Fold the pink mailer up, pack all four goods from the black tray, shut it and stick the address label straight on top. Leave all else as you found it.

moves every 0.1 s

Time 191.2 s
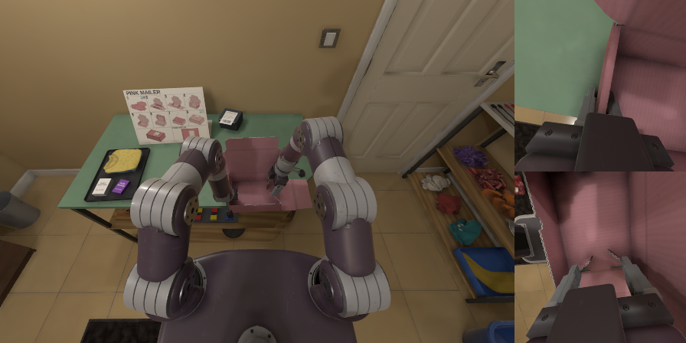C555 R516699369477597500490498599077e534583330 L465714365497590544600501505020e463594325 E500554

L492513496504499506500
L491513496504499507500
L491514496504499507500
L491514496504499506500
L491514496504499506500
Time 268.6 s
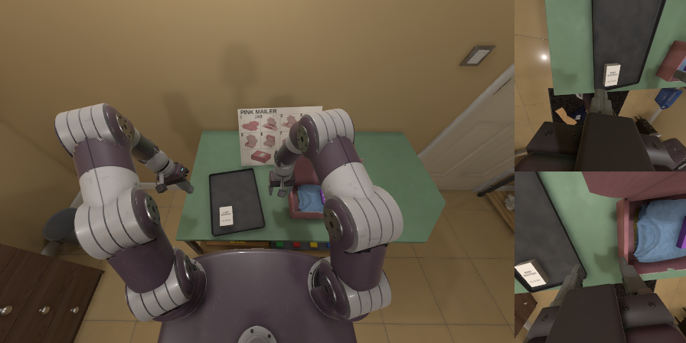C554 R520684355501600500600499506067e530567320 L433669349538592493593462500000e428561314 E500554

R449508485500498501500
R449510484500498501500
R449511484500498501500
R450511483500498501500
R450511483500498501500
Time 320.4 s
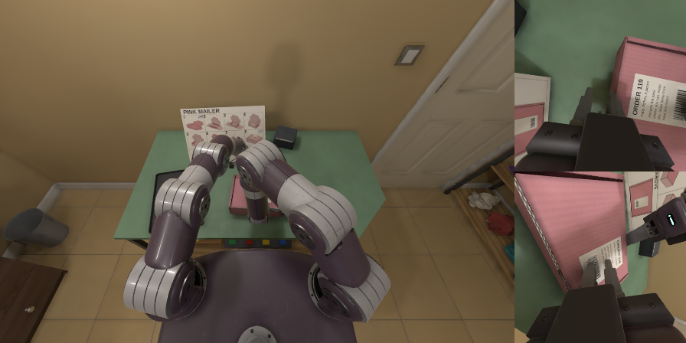C554 R503695359505571570505430571018e501585316 L506700392547588503496506400030e466607337 E500554

R502501518
R502500519
R502500517
R502501518
R502500518
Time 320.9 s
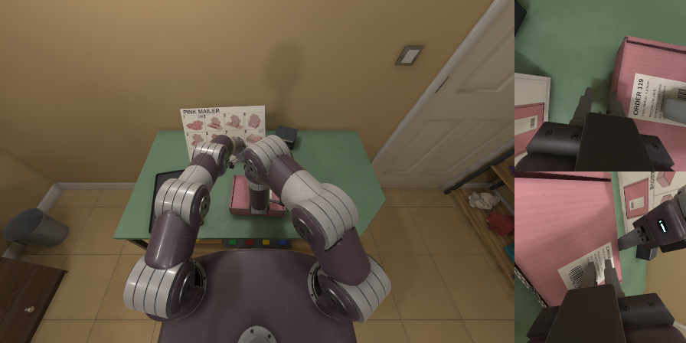C554 R503694368505571570505430571018e505585320 L506700392547588503496506400030e466606337 E500554

R502500516
R502500518
R501500517
R501501513
R501500508
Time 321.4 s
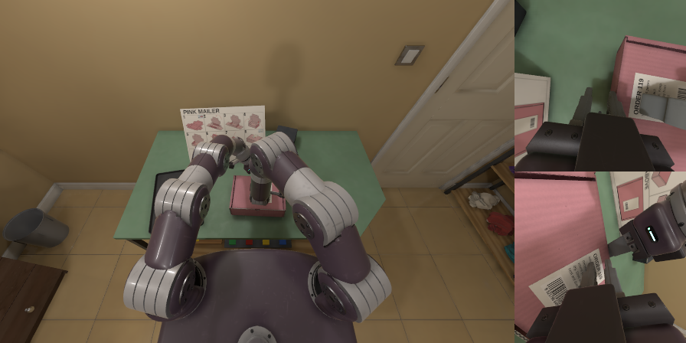C554 R504694376505571570505430571018e508586323 L505700392547588503496506400029e466606337 E500554

hold
hold
hold
R507485494501501500522 L493489500505498500500
R514471487 L485479501509495499500
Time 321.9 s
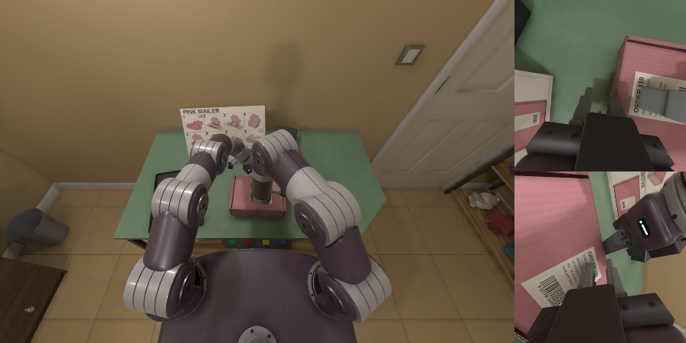C554 R506690374505571570506429571038e509583321 L504698392547588509498511401030e466604335 E500554

R526471481499500500500 L472474501509495499500
R537480480498500500500 L462476499506497500500
R543486481 L456478498504498501500
R545488480498501501500 L455480494502499502500
R546488480 L455482487499500505500
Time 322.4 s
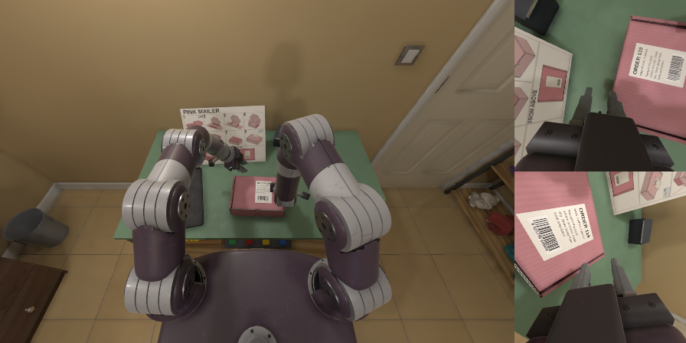C554 R526681365505573568506432573040e523571320 L482686390546587519503520402030e455589331 E500554

R546488481498501500500 L455484480497501507500
R546488484498501500500 L455486476495502508500
R547488487499502501500 L454487475494503509500
R548489489499502502500 L454486476494503509500
R545490490499502501500 L454486476495502509500
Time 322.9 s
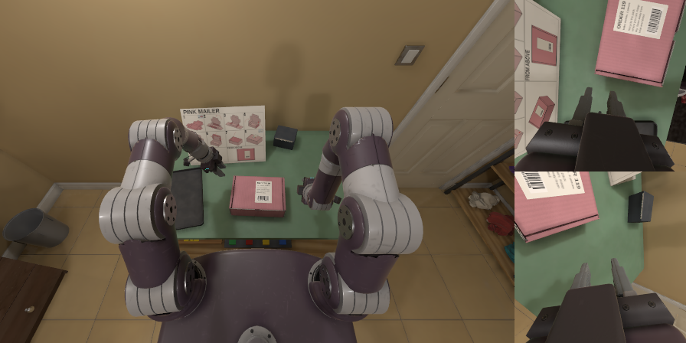C554 R551675358504575566509434574040e546564318 L458679379533594511497513401030e445576325 E500554

R529493493 L454486476495502509500
R510497497500501500500 L457487477495502508500
L471492486496502505500
hold
hold
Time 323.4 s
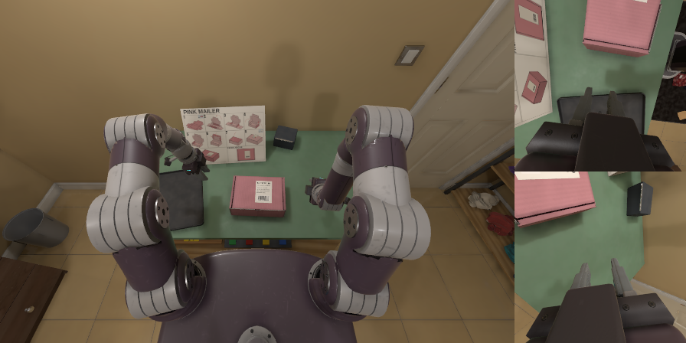C554 R556674358505575566510434574040e553562317 L443675372525597505494507400030e439570321 E500554

hold
hold
L500499498
hold
R500499499
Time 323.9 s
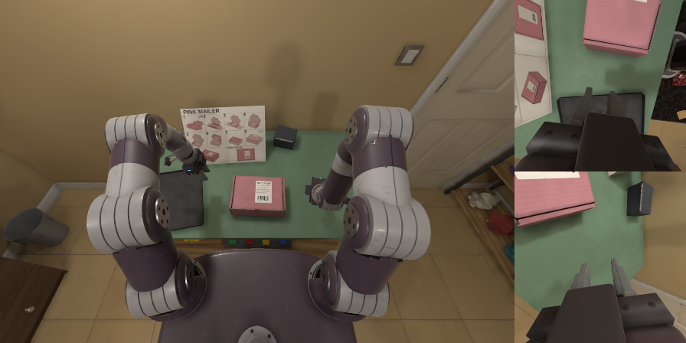C554 R556674358505575566510434574040e553562317 L443675372525597505494507400030e439570321 E500554

hold
hold
hold
hold
hold
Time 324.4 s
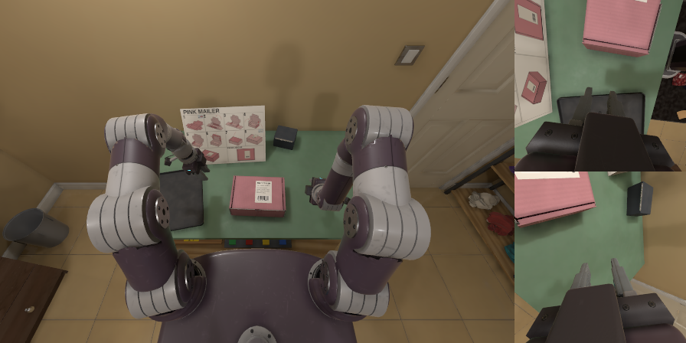C554 R556674357505575566510434574040e552562317 L443675372525597505494507400030e439570321 E500554

done
